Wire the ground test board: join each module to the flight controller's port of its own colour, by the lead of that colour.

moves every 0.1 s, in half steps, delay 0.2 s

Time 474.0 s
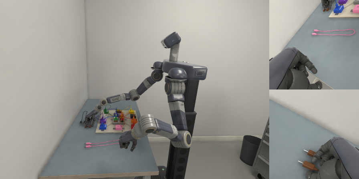C516 R410671533505596473401500484010t515529624i516564625m506544575r490540566l478539559e505612584 L499633416506599512588500452010t514470624i515436625m506456574r490460566l479461560e573623428

Rt500504501i500497501
hold
Ri500496500
Rt500507500i500494500
Rt500508499i500494500
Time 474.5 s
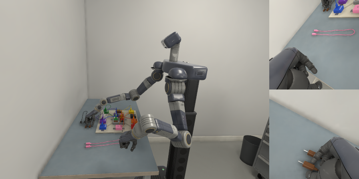C516 R410670533505596473401500484007t515530625i516562626m506543575r490540566l478539559e505612584 L499633416506599512588500452010t514470624i515436625m506456574r490460566l479461560e573623428

Rt500508499i501494500
Rt500504499i501497499
Rt500509497i501493497m500500499r500500499
Rt501514495i502488495m500500497r500500497l501500497
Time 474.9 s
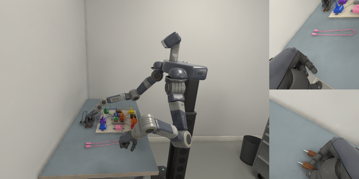C516 R410670533505596473401500484002t515534625i516558626m506543575r490540566l478539559e504612584 L499633416506599512588500452010t514470624i515436625m506456574r490460566l479461560e573623428

Rt501518494i502485494
R502492500502496500500m500500497r500500497
R504472499506490501500m500500497r500500497l501500498
R507456497513478505500t501514496i502487496m500500497r500500497l501500498
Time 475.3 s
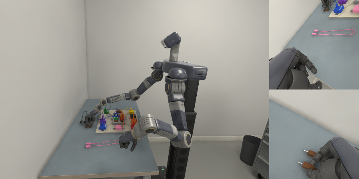C516 R410670533505596473401500483000t515535625i516557625m507544572r490540564l479539557e504612584 L499633416506599512588500452010t514470624i515436625m506456574r490460566l479461560e573623428

R511454494523464509500t501509497i501492497m500500497r500500497l500500498
R514462493528454510500t501507498i501493498m500500497r500500497l500500498
R516472491531448515500m500500497l500501498e483478513
R518482492531446519500t501508498m500500497r500501498e490484516
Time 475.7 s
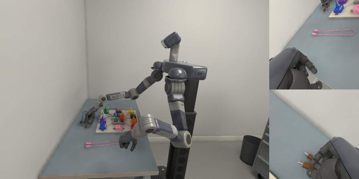C516 R412662532505599487407499463000t515535625i516557626m507544569r490540560l479539554e503610586 L499633416506599512588500452010t514470624i515436625m506456574r490460566l479461560e573623428

R520488494528448521500
R520492494524448522500
R522494495521448525500r499502499l500501500
R521498497520448529500
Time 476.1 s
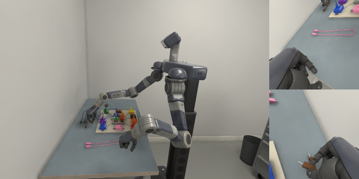C516 R414659531493599508426500433001t515535625i516558626m507544566r491541558l479540553e501607589 L499633416506599512588500452010t514470624i515436625m506456574r490460566l479461560e573623428

R521502498516448530500
R518506500512454527500
R515510499509464523500
R510508500505478513500e510502512
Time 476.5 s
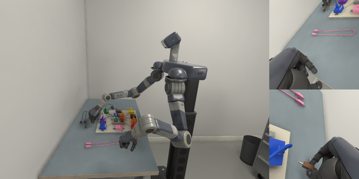C516 R418659530464592514463500407001t515535625i516558626m507544565r490542558l479541553e506609593 L499633416506599512588500452010t514470624i515436625m506456574r490460566l479461560e573623428

R506502501501490506500
hold
hold
R502510502500500498500
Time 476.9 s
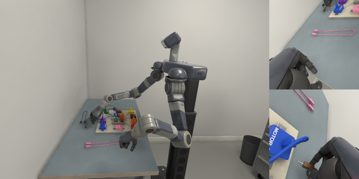C516 R419660530454588511476500403001t515535625i516558626m507544565r490542558l479541553e509610596 L499633416506599512588500452010t514470624i515436625m506456574r490460566l479461560e573623428

R503522503
R506526501498500498500
R506522501499500496500
R510508500
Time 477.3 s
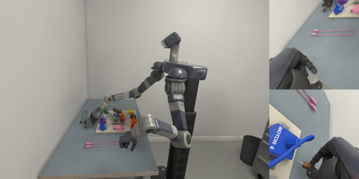C516 R419663530455588511477500403001t515535625i516558626m507544565r490542558l479541553e509611595 L499633416506599512588500452010t514470624i515436625m506456574r490460566l479461560e573623428

R515498499498500498500
R516492500499500496500
R516490500499500496500
R517492498499502496500
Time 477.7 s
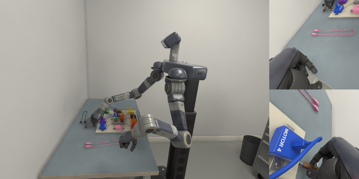C516 R422665530457590510477500403001t515535625i516558626m507544565r490542558l479541553e510612595 L499633416506599512588500452010t514470624i515436625m506456574r490460566l479461560e573623428

R517494496499500496500
R517496498499500496500
R517498498499500496500
hold
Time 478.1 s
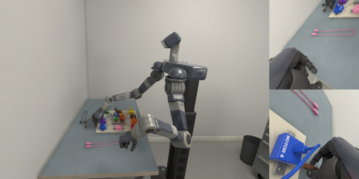C516 R425664529460591510476500403001t515535625i516558626m507544565r490542558l479541553e511612596 L499633416506599512588500452010t514470624i515436625m506456574r490460566l479461560e573623428

R504498501500500498500
hold
R502498500
hold
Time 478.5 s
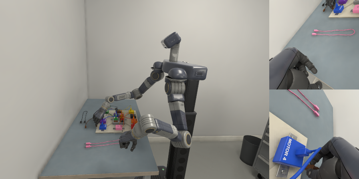C516 R427663529462592510476500403001t515535625i516558626m507544565r490542558l479541553e511612596 L499633416506599512588500452010t514470624i515436625m506456574r490460566l479461560e573623428

hold
R500482502i501491497
R498460502t502509498i502490497m500501499
R503432503500506500500l500500499e490482516
R513412507500512502500t501509497r500500499e495482521
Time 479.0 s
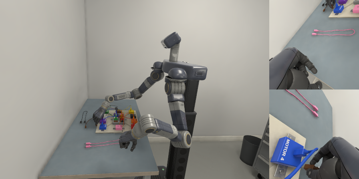C516 R426661529462592510476500403001t515535625i516558626m507544565r490542558l479541553e511612596 L499633416506599512588500452010t514470624i515436625m506456574r490460566l479461560e573623428

R528400512499522504500
R542400515501534504500t500511496i501489496m500500499
R553414520503546505500t501513496i502488495r500501499
R560432524503554505500t501515496i502486495
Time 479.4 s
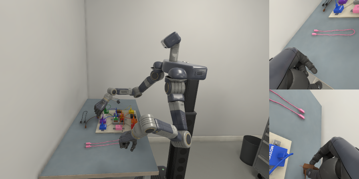C516 R430641531462591514464499407001t516535625i516557626m507545564r490542557l478541552e511609600 L499633416506599512588500452010t514470624i515436625m506456574r490460566l479461560e573623428

R564454526503558507500t502516495i503485494m500500499l500501499
R563472528505560507500t502518494i502483494
R564492526507560506500i503482492e515526470
R566510527507560506500e515524469
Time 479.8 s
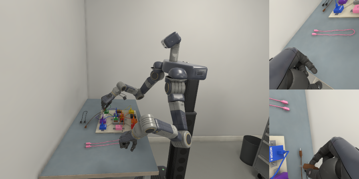C516 R443628537467589531430498429001t515535625i517557626m507545563r490543556l478542551e516614599 L499633416506599512588500452010t514470624i515436625m506456574r490460566l479461560e573623428

R566534527507560504500t502518493
R562554526508556502500
R551576521508546502500
R537588516506534501500e553526481
